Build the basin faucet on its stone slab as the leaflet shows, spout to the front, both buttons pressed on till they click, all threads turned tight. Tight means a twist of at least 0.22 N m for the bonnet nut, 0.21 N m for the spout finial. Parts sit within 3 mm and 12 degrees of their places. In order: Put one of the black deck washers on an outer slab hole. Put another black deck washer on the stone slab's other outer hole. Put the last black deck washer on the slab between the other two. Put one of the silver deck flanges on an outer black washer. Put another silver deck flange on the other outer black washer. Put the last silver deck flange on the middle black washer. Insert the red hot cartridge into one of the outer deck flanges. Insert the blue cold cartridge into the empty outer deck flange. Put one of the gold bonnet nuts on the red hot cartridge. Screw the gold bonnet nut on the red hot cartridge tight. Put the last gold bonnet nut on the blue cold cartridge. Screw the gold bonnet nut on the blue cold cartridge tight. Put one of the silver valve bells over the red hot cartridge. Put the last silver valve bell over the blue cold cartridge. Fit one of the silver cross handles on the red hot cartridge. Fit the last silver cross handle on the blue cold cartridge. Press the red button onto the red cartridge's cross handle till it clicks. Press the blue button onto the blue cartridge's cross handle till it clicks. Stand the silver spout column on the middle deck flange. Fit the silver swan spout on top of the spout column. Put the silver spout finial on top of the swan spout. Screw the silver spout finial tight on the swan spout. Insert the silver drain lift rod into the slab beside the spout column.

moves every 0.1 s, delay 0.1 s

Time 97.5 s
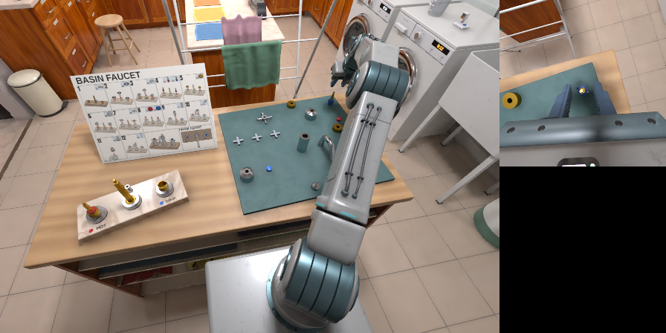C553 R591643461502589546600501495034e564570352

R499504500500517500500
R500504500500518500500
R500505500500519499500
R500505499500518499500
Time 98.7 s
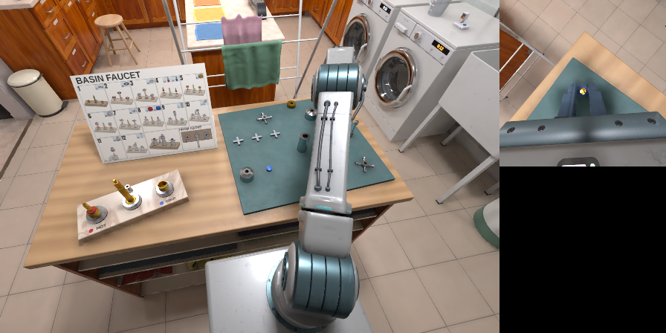C553 R592653461526589538582500443017e549574359

R500500500500500500483
R500500500
hold
hold
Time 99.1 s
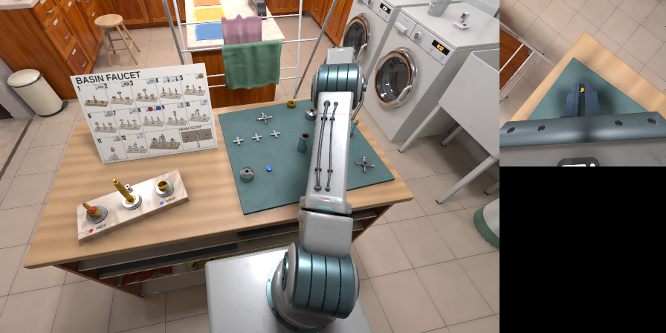C553 R592653461526589538582500443007e549574359

hold
hold
R500491500
R500479500
R499463499
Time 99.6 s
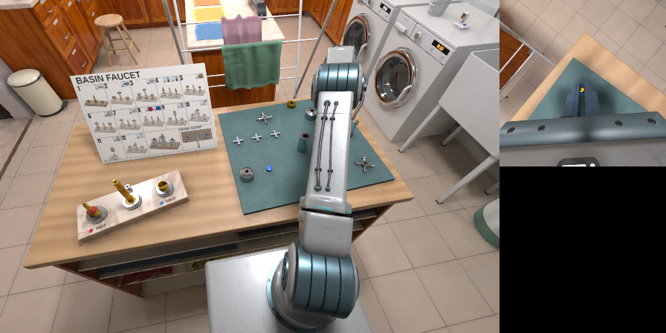C553 R591651461526589538582500443007e549573359

R495455496500499500500
R484457489500497500500
R471467480500495500500
R462480473500493500500
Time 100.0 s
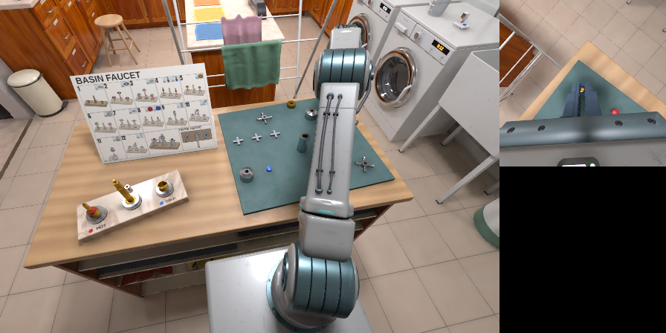C553 R587634457525589539584500445007e547564354

R457492469499492500500
R456499468499492500500
R455500469499491500500
R455499468500491500500
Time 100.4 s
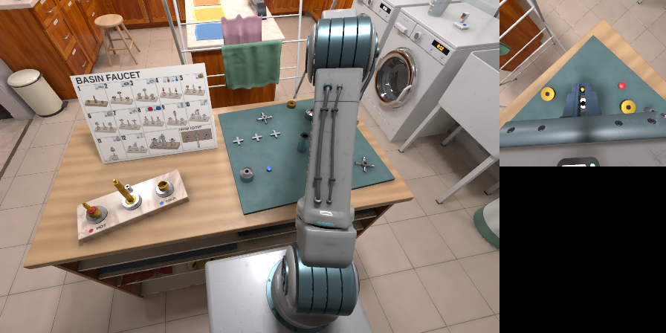C553 R569630444521588542590500456007e538546343

R455499468500491500500
R455499468499492500500
R455499468499492500500
R455499469500491500500
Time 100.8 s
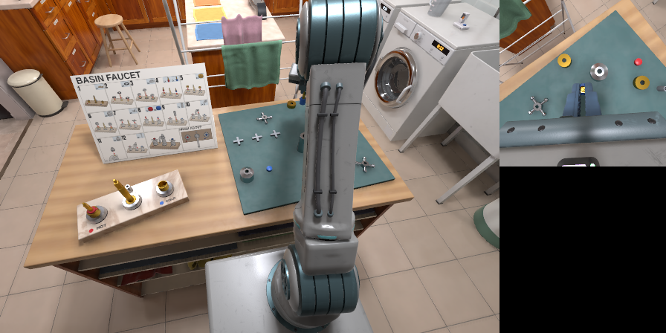C553 R550630431515588544595500467007e530535331

R455499468500491501500
R455499468499492501500
R455500468499492500500
R455500469500491500500
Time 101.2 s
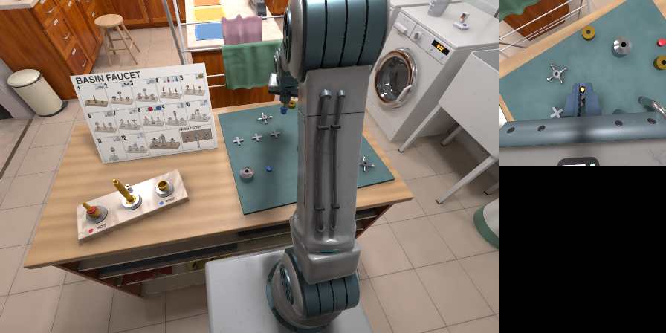C553 R531630417509589546598500480007e525528319

R455499468500491500500
R455499468500491500500
R455499468499491500500
R455499468499492500500
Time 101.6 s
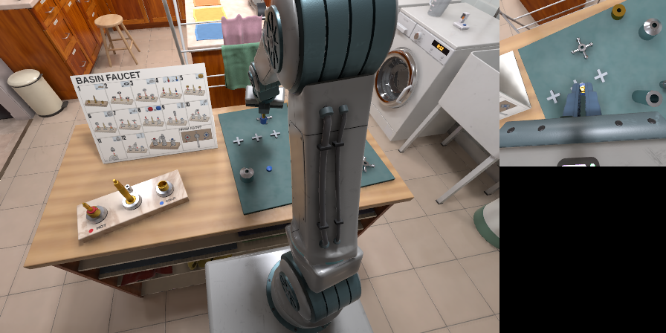C553 R512629403503588547600500493007e520523309

R455499468500492500500
R455500468500491500500
R455500468500491500500
R456499468499492500500
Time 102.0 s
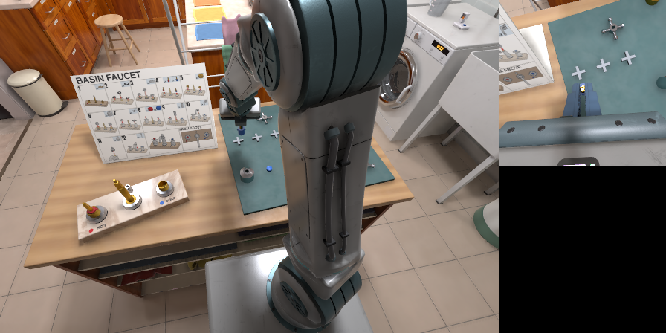C553 R492629390498588547600499506007e516521299

R455499468499491500500
R455499468500491501500
R455500467500491501500
R455499467500491500500
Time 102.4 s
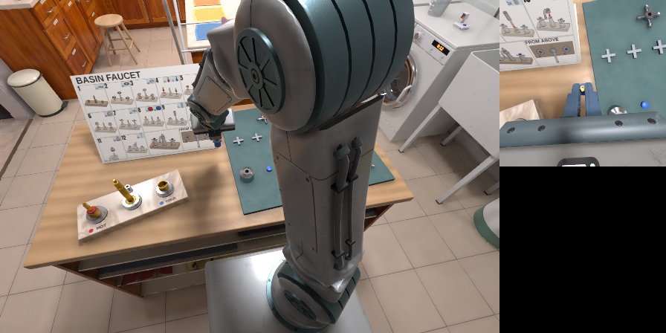C553 R474629376492588546598500518007e514519293

R455499468500492500500
R455499468500492500500
R455500467500491500500
R455499467500491500500
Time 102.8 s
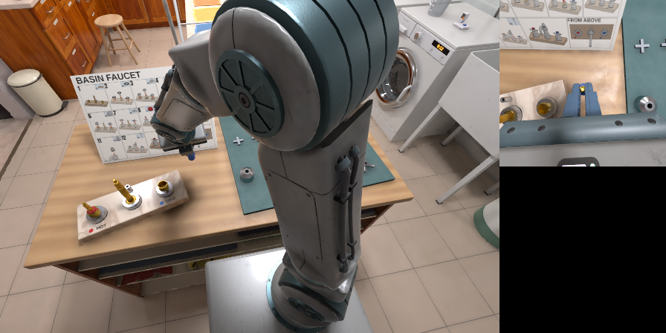C553 R454628362486588545595499531007e510519288

R457500469499491500500e490503499
R462507472499492500500
R469515478500494501500
R481520486
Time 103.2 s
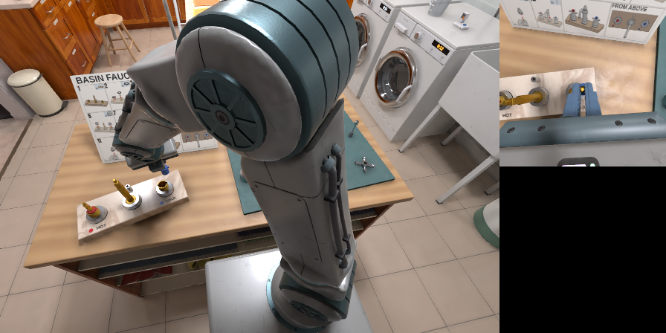C553 R436631348481589542591499542007e503521287

R493520495
R500513500
hold
R501500499500499500500
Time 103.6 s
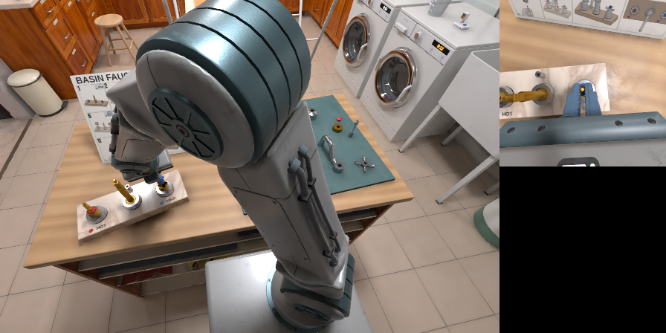C553 R434637347480588542590500543007e498523287

hold
hold
hold
R500501499
R501502498500501500500
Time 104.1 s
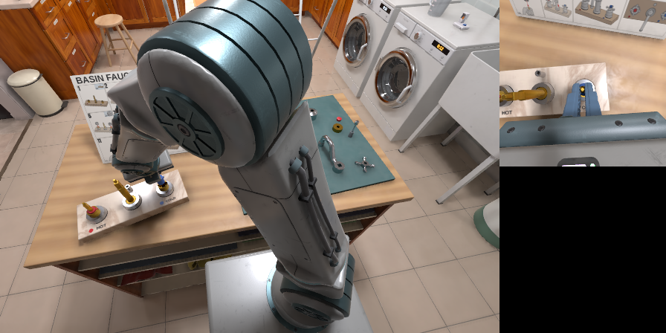C553 R434637347480588542590500544007e498523287

R501504498
R501505499
R500505500
R500505500
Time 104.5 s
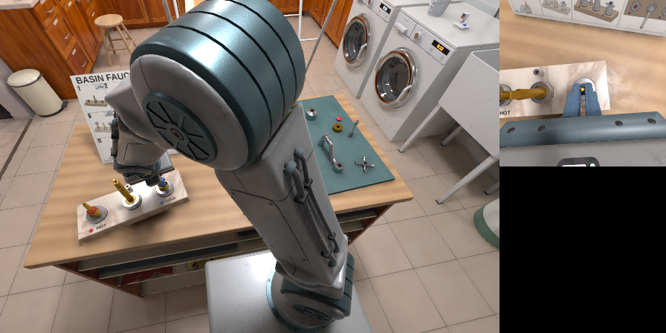C553 R435639346480588542590500543007e497523287

R500505500
R500505500
R501505500
R501505500
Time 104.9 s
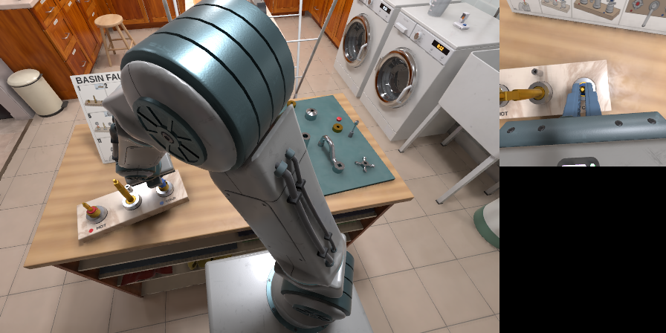C553 R434641346480588542590500543007e495524287

R500506500
R500506499
R500505499
R500504500
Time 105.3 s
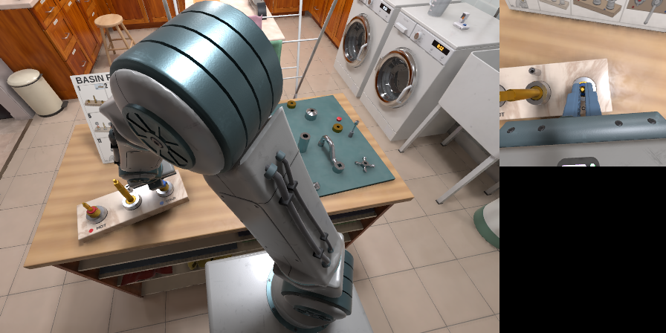C553 R435643346480588542590500543007e493525287

R500503500
hold
hold
hold
R500500500501500499514
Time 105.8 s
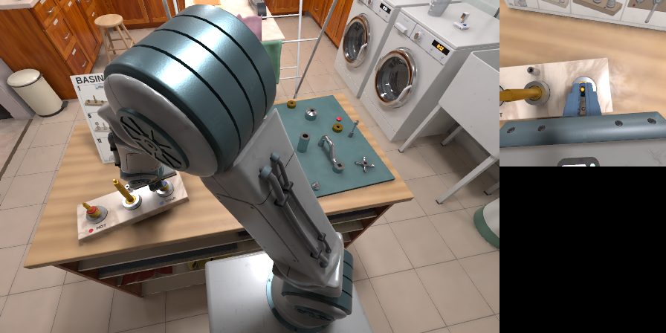C553 R434644346480588542590500543007e492525287

hold
R500500500500500500500
hold
hold
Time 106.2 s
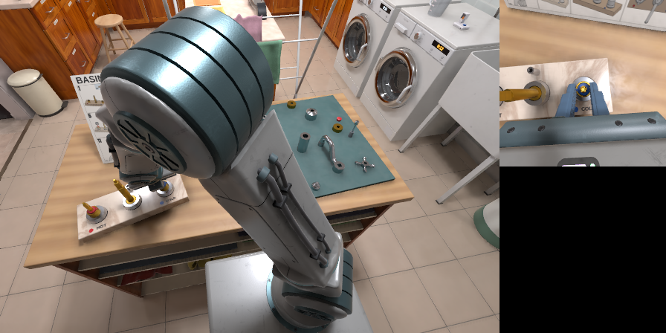C553 R434644346481588543590499543021e492526287

hold
R500487499
R502474501
R513466507499500500500
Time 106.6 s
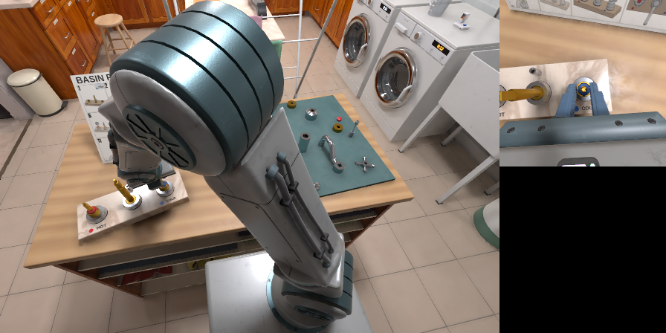C553 R435641346481588543590499543021e494525287

R524468514498499499500
R536482522497498498500
R544497527496498498537
R547505529495498498500
